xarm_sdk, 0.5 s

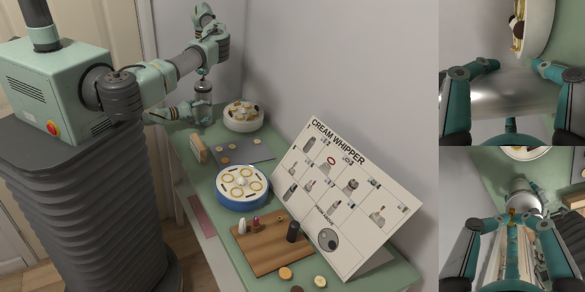R 623 -65 248, 3 3 -100, -100 -8 -4, 6, tips 0 -12 145, 9 5 146, -10 6 146. L 598 -98 88, 86 -49 -10, -33 -40 -86, 77, tips 0 43 145, 30 -12 144, -55 -36 146. Base. Camera -393 -762 813, 67 40 -62, 52 -85 1
right.set_servo_cartesian([623.0, -65.0, 247.6, -177.9, 1.3, -85.4])
right.set_gripper_position(38)
right.move_thumb(0.0, -11.6, 145.4)
right.move_index(8.8, 4.9, 146.0)
right.move_middle(-10.0, 6.2, 145.6)
left.set_servo_cartesian([597.6, -97.7, 87.8, -96.9, -30.4, -116.4])
left.set_gripper_position(463)
left.move_thumb(0.0, 42.6, 145.2)
left.move_index(30.2, -11.5, 143.5)
left.move_middle(-54.5, -35.9, 146.1)
base.move(0.0, 0.0, 0.0)

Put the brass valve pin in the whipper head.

right.set_servo_cartesian([624.8, -64.4, 244.8, -178.0, 1.3, -85.4])
right.set_gripper_position(0)
right.move_thumb(0.0, -1.4, 140.5)
right.move_index(-5.3, -4.1, 137.0)
right.move_middle(4.7, -1.3, 136.6)
left.set_servo_cartesian([597.3, -97.6, 87.8, -96.6, -30.3, -116.4])
left.set_gripper_position(376)
left.move_thumb(-1.0, 29.8, 142.8)
left.move_index(2.0, -14.2, 133.5)
left.move_middle(-7.9, -7.4, 137.1)
base.move(0.1, 0.1, 0.0)
